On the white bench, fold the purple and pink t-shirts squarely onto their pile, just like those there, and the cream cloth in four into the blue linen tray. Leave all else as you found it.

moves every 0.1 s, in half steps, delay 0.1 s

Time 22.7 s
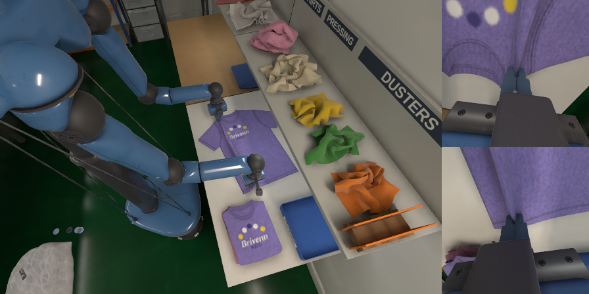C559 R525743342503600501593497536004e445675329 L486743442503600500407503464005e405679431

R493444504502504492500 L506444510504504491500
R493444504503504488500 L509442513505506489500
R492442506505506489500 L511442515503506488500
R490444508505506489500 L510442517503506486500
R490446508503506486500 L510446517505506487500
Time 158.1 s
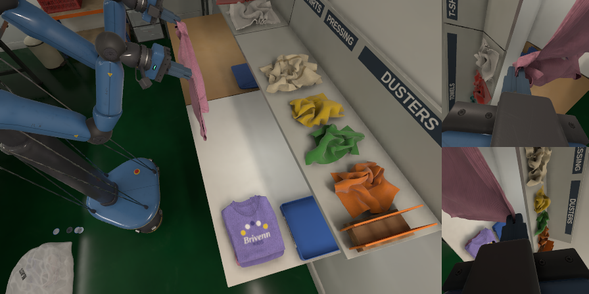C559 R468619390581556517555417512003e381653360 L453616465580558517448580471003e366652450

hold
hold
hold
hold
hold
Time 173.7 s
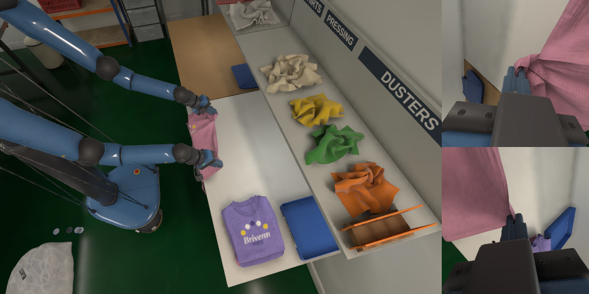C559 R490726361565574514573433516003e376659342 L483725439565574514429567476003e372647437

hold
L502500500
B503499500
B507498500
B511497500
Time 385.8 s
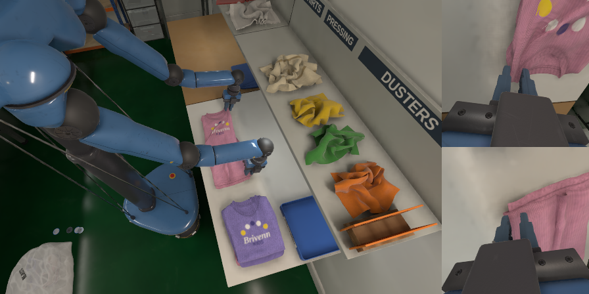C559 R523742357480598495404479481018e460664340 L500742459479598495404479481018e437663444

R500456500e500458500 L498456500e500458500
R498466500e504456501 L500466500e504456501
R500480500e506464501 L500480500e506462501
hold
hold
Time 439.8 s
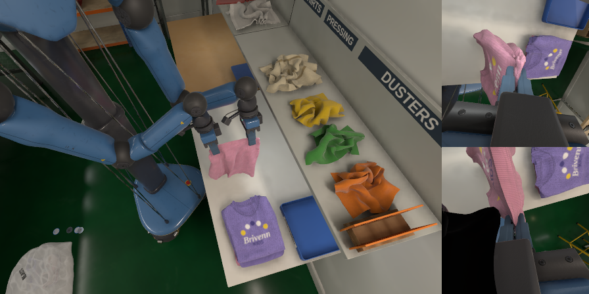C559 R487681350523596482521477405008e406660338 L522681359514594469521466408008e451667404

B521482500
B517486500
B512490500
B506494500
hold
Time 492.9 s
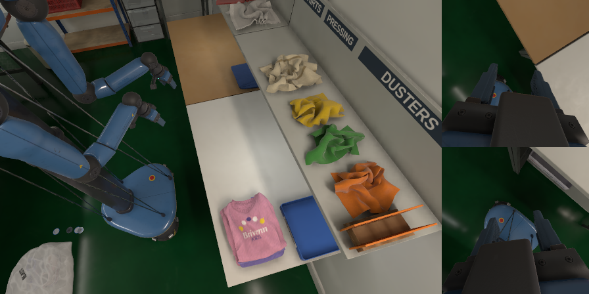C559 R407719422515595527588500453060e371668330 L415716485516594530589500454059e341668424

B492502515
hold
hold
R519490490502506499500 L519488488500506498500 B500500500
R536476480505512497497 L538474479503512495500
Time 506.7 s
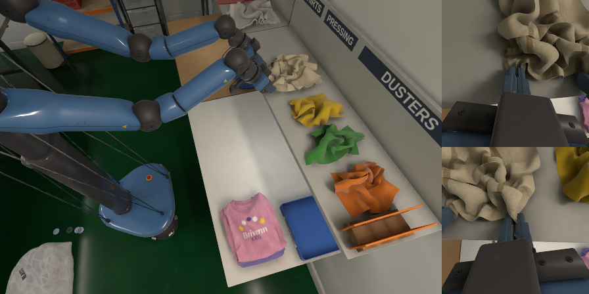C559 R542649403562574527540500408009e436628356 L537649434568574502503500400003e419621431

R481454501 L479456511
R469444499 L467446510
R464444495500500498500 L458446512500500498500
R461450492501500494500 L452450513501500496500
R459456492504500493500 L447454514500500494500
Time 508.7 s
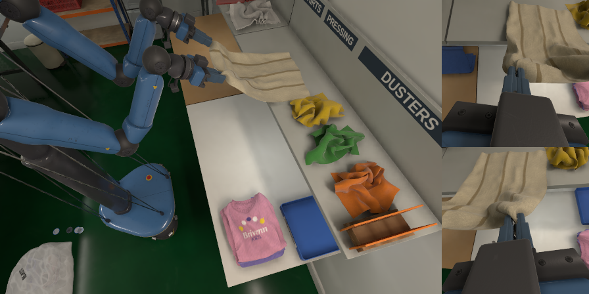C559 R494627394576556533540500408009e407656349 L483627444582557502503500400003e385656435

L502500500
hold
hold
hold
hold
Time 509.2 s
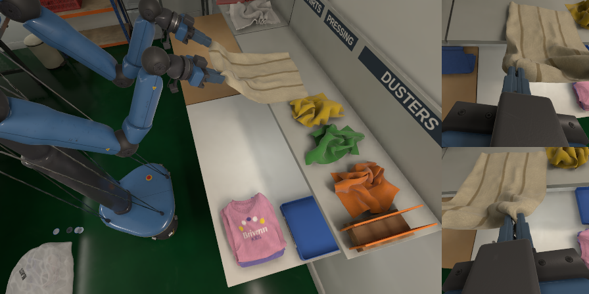C559 R494627394576557533540500408009e407656348 L483627444582557502503500400003e385656435

R484502496 L486502499
R471508493500500498500 L470508497
R455514491 L452512494499500498500
R441516487502500499500 L440516491499500496500
R435520486503500497500 L436520490501500496500
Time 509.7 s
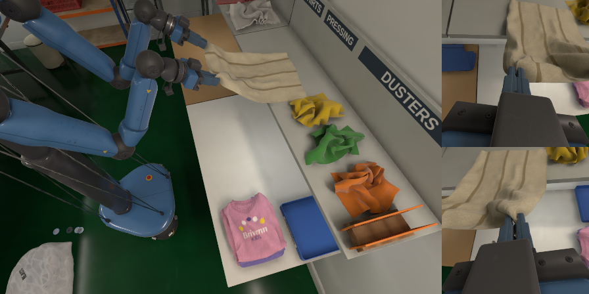C559 R488629392576556533540500408009e402659347 L477629443583556502503500400003e380659435

R438524485 L438524491
R442528486 L441528489
R446530486497500503500 L443530488499500504500
R448534487496500507500 L446534486499500506500
R448536487496500507500 L448538487500500508500
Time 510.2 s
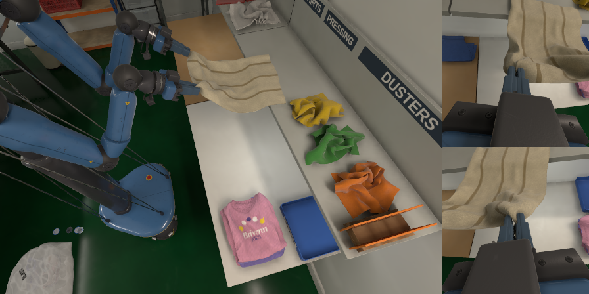C559 R471636389576555533540500408009e386665339 L459635441583555502503500400003e362666432

R450536487496500507500 L450536487500502510500
R455534489498500508500 L455532489500502508500
R467528494498500508500 L467528492500500506500
R477520494 L477520494
R488512497 L488512497499500504500
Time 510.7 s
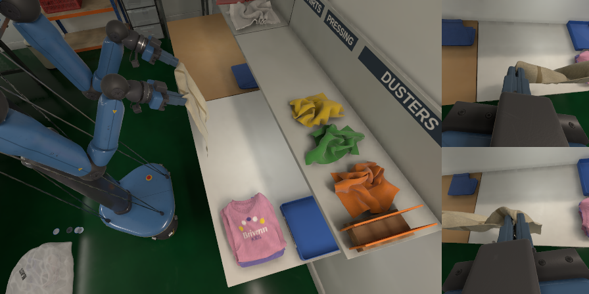C559 R458645386572561532540500408009e375668332 L447645438579561502502500400003e347668430

hold
hold
hold
hold
hold
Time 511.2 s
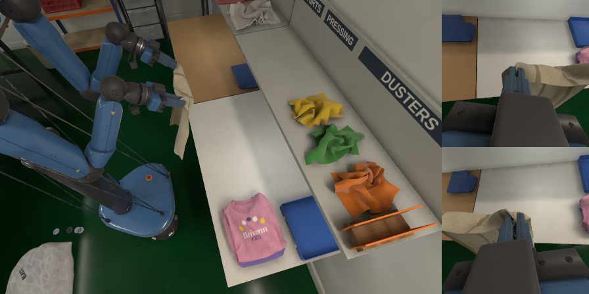C559 R457646386572562532540500408009e373668330 L445646437578562501502500400003e346668429

hold
hold
hold
hold
hold
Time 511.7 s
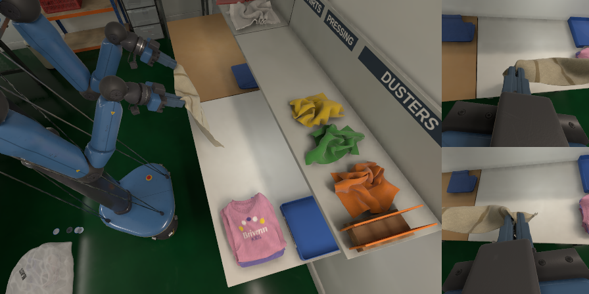C559 R457646386572562532540500408009e374668330 L445646437578562502502500400003e346668429

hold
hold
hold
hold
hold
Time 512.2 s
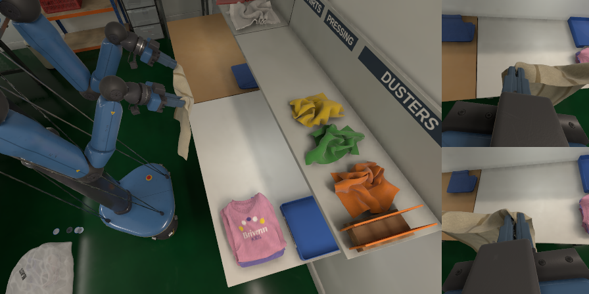C559 R457646386572562532540500408009e374668330 L445646437578562502502500400003e346668429

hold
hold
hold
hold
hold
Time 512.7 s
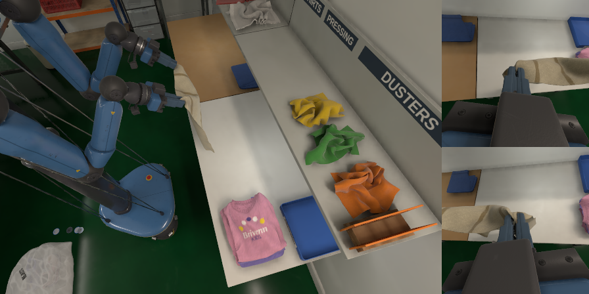C559 R457646386572562532540500408009e374668330 L445646437578562501502500400003e346668429

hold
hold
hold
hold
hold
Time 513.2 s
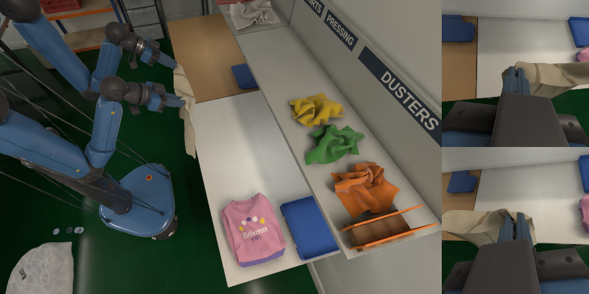C559 R457646386572562532540500408009e374668330 L445646437578562501502500400003e346668429

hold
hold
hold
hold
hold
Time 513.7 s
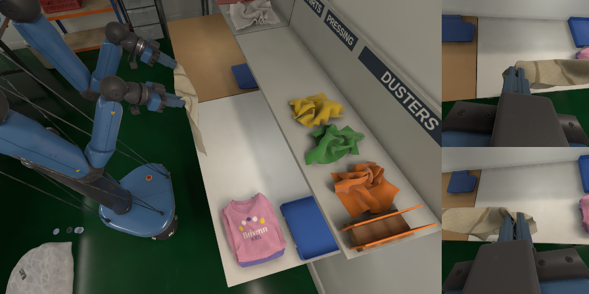C559 R457646386572562532540500408009e374668330 L445646437578562502502500400003e346668429

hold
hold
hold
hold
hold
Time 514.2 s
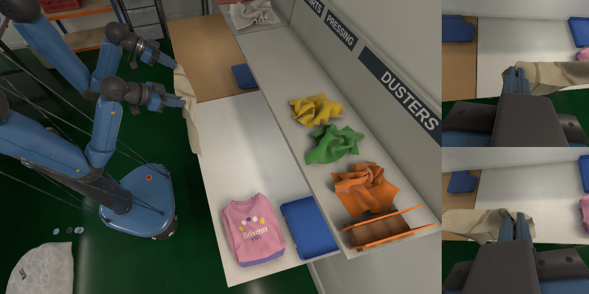C559 R457646386572562532540500408009e374668330 L445646437578562502502500400003e346668429

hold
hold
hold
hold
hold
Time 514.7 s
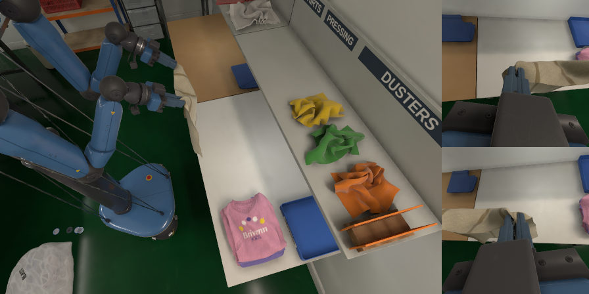C559 R457646386572562532540500408009e374668330 L445646437578562502502500400003e346668429

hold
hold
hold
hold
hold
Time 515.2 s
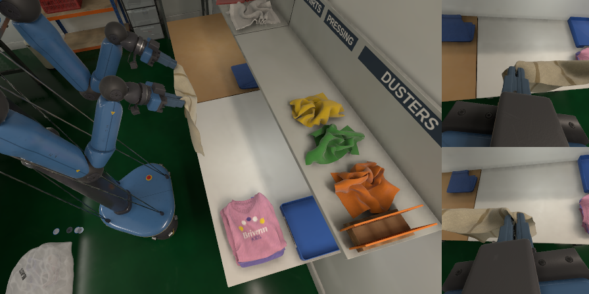C559 R457646386572562532540500408009e374668330 L445646437578562502502500400003e346668429

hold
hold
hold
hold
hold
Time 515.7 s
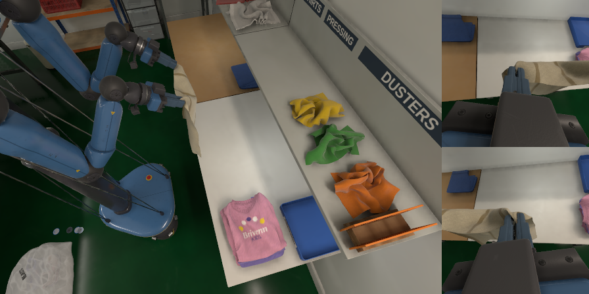C559 R457646386572562532540500408009e374668330 L445646437578562502502500400003e346668429

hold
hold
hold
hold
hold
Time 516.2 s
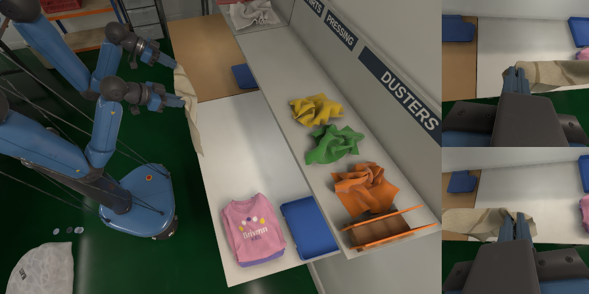C559 R457646386572562532540500408009e374668330 L445646437578562502502500400003e346668429

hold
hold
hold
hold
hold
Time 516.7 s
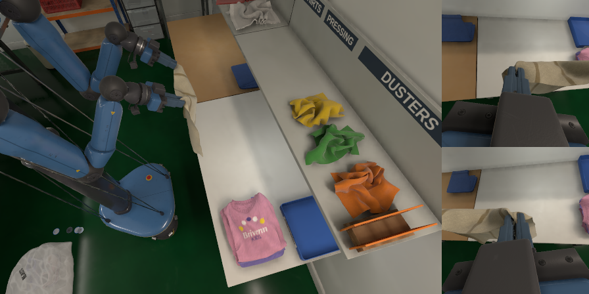C559 R457646386572562532540500408009e374668330 L445646437578562502502500400003e346668429

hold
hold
R493500494497500505500 L493502496501500504500
R486504490496500509500 L485504492500500508500
R481508487495502513500 L483506487499500514500
R476510482492502517500 L480512483499500520500
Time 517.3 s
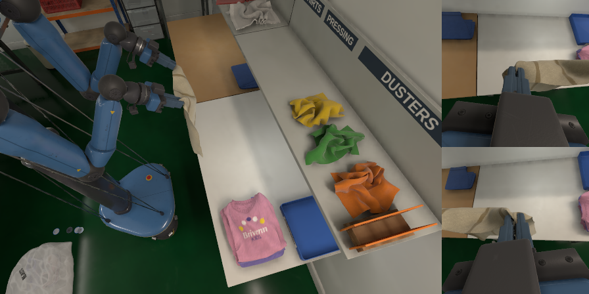C559 R455647385570565531540500408009e374668331 L444647437576565502502500400003e346668429

R478512482491500518500 L478514480499500520500
R482516483491500518500 L480516483499500520500
R485518484492500517500 L483516484500500516500
R490520483495500513500 L489518487499500512500
R492524484 L491524485
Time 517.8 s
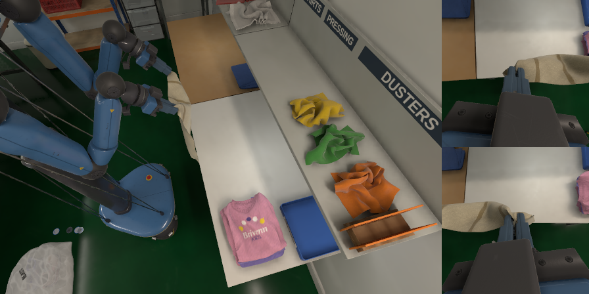C559 R450651380558577525540500408009e377668333 L438651432563577502502500400003e351668429

R493526486 L491526485500500502500
R493530486 L491528485
R496532484 L495532486
R496536484 L497536487
R497538487 L499538487
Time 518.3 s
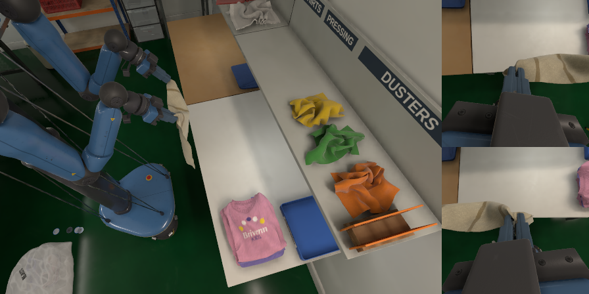C559 R448659376556579524540500408009e370669327 L436659428561579501502500400003e344669428

R501536488 L499538487
R500534490 L499536489
R498528491 L500528492
R500520494 L499520496
R500510498 L499510498
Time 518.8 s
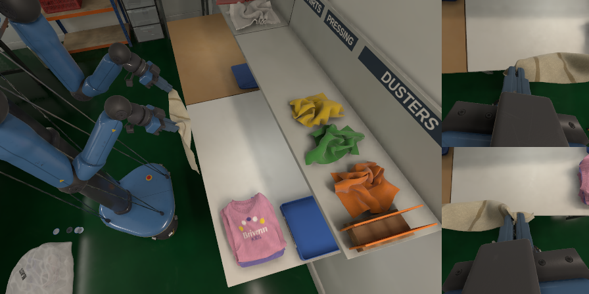C559 R448668373556579524540500408009e362669321 L436668425561579501502500400003e335669429

hold
R500500500
hold
hold
hold
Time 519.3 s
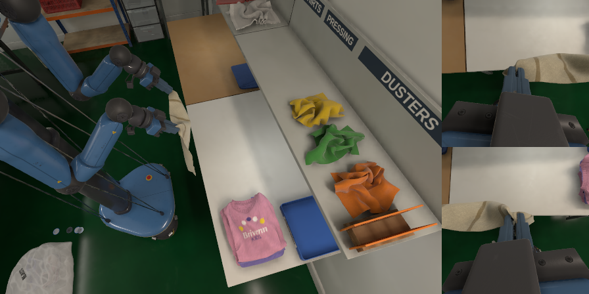C559 R448670372556579525540500408009e361668320 L436670425561579501502500400003e334669429

hold
hold
hold
hold
hold
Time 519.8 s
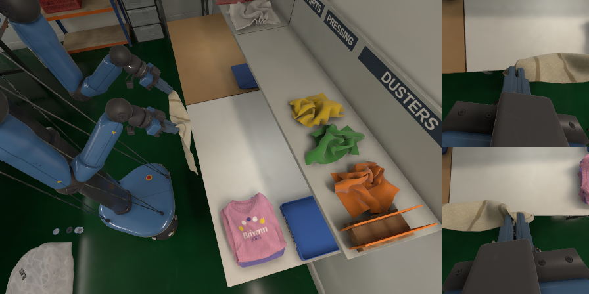C559 R448670372556579525540500408009e361668320 L436670425561579501502500400003e334669429

hold
hold
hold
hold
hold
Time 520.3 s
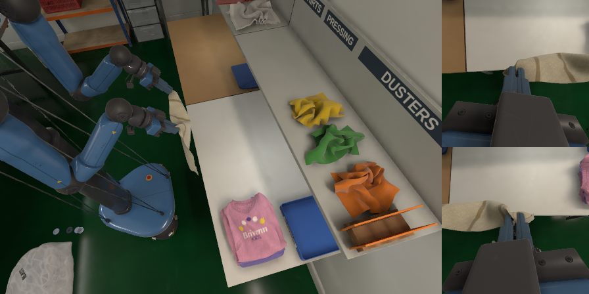C559 R448670372556579525540500408009e361668320 L436670425561579501502500400003e334669429

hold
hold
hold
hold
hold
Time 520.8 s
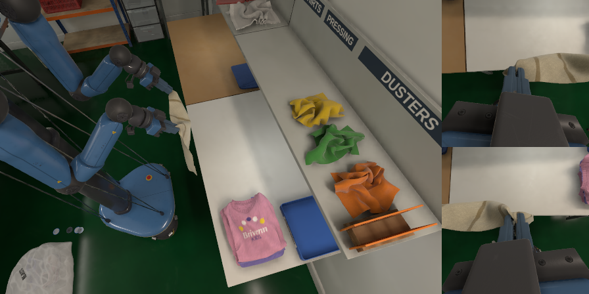C559 R448670372556579525540500408009e361668320 L436670425561579501502500400003e334669429

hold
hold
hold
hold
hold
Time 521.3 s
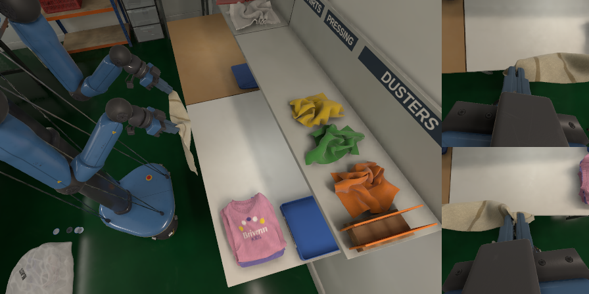C559 R448670372556579525540500408009e361668320 L436670425561579501502500400003e334669429

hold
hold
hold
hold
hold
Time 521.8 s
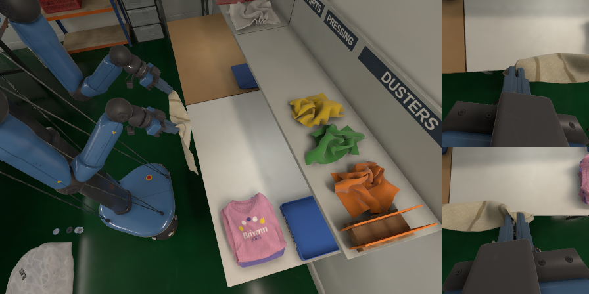C559 R448670372556579525540500408009e361668320 L436670425561579501502500400003e334669429

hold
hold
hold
R510508502 L510506502
R521516505 L521516505
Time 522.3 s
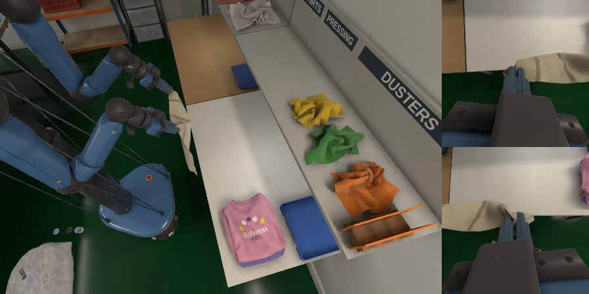C559 R448670372556579525540500408009e361668320 L436670425561579501502500400003e334669429

R533524508 L533526508
R541532510 L543532511
R545534509 L547534512
R547532510 L545532511
R545532511 L545530509
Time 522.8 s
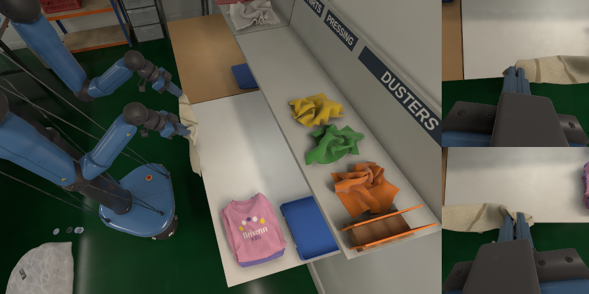C559 R459678375556579525540500408009e364669323 L447679427561579501502500400003e339669429

R545530511 L545530509
R547528512 L547530512
R547528510 L547530512
R547530510 L547528512
R549528512 L547528512
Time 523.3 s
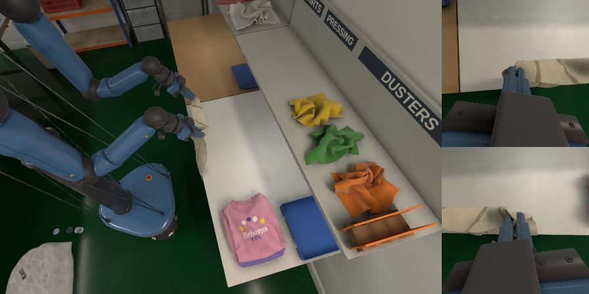C559 R472687378556579525540500408009e372669327 L460687430561579501502500400003e348668429

R549526512 L549528512
R547526512 L549526512
R549526512 L549524512
R550524513 L549522512
R551520511 L550520513
